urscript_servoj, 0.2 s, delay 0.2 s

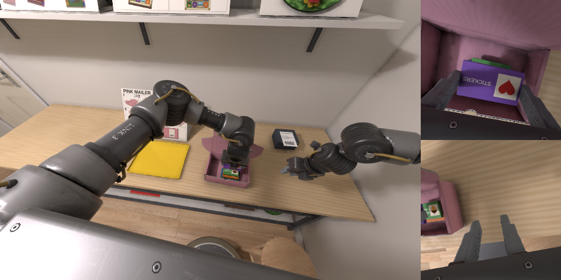R joints 92 49 -108 124 -60 -19 -21, 476 -252 162, 26 20 -95, 4 -98 -20, 29. L joints 88 -6 -111 89 -70 -17 4, 505 -23 103, 26 0 -97, -1 -100 0, 87. Torso joints 808. Base. Head 11 49. Camera 127 15 701, 65 13 -75, 19 -98 0
servoj([1.6043, 0.8560, -1.8767, 2.1656, -1.0434, -0.3282, -0.3592]) # right
rq_move(187) # right
servoj([1.5300, -0.0991, -1.9427, 1.5511, -1.2235, -0.2916, 0.0752]) # left
rq_move(52) # left
set_torso([0.808])
set_base([0.000, 0.000, 0.0000])
set_head([0.1958, 0.8502])

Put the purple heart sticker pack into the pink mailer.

servoj([1.6044, 0.8551, -1.8764, 2.1645, -1.0437, -0.3273, -0.3589]) # right
servoj([1.5059, -0.1000, -1.9588, 1.5262, -1.2008, -0.3070, 0.0516]) # left
rq_move(75) # left
